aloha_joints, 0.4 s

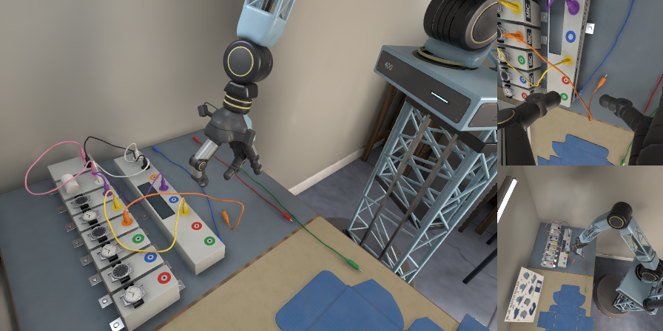R joints -3 44 6 118 46 5 106, 680 128 151, 23 16 -96, -78 -55 -28, 60, tips 0 -42 167, 30 124 157, 0 41 169, -30 125 157. Torso joints 694. Base. Camera 756 662 612, -22 -76 -61, -97 21 9
[-0.057, 0.774, 0.108, 2.060, 0.807, 0.079, 1.853, 0.39, 0.000, -0.042, 0.167, 0.030, 0.124, 0.157, 0.000, 0.041, 0.169, -0.030, 0.125, 0.157, 0.694, 0.000, 0.000, 0.000]

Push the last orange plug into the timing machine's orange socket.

[0.242, 0.843, 0.449, 2.123, 0.738, -0.159, 1.789, 0.39, 0.000, -0.043, 0.167, 0.030, 0.125, 0.157, 0.000, 0.040, 0.168, -0.030, 0.125, 0.156, 0.694, 0.000, 0.000, 0.000]
